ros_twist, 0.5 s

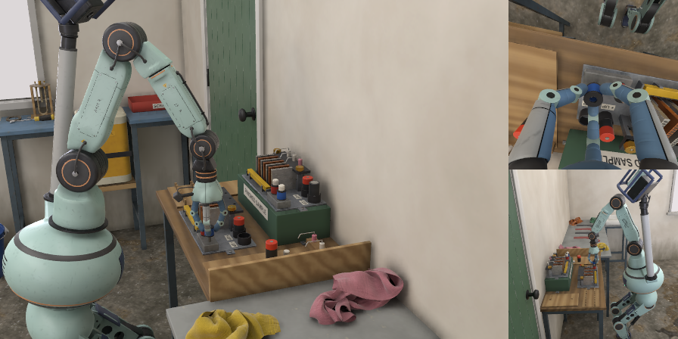R 289 -130 65, 0 -3 -100, 35 94 -3, 23, tips 0 -18 147, 17 10 146, -18 10 147. Base. Camera -87 -1645 782, 31 89 -33, 94 -33 -1

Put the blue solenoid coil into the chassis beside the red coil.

twist: {linear: {x: 0.000, y: 0.000, z: -0.025}, angular: {x: 0.00, y: 0.00, z: 0.00}}
gripper: {position: 0.008}
thumb: {thumb_x: 0.000, thumb_y: 0.000, thumb_z: 0.000}
index: {index_x: 0.000, index_y: 0.000, index_z: 0.000}
middle: {middle_x: 0.000, middle_y: 0.000, middle_z: 0.000}
cmd_vel: {linear: {x: 0.000, y: 0.000}, angular: {z: 0.000}}
